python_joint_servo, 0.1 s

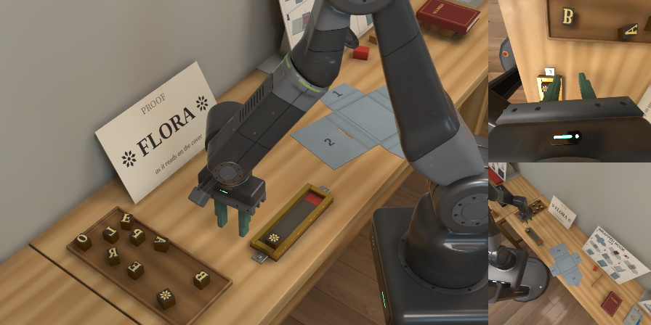R joints 1 35 109 0 35 -60, 433 -71 892, 0 0 -100, 85 -52 0, 34. Torso joints 479. Camera 412 769 1830, 0 -73 -68, -100 1 -1
arm.servo_j([0.017, 0.618, 1.911, 0.004, 0.615, -1.043])
arm.gripper.move(0.034)
torso.move(0.479)

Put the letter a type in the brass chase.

arm.servo_j([0.014, 0.697, 1.723, 0.003, 0.725, -1.152])
